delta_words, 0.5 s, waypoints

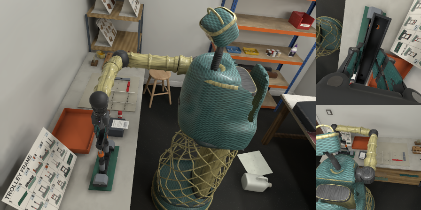R -208 907 783, -1 100 0, -100 -1 2, 31. Base. Camera 1223, 7 65 75, 99 -10 0

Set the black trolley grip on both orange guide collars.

R down 6 near 2 close 11 B500500500
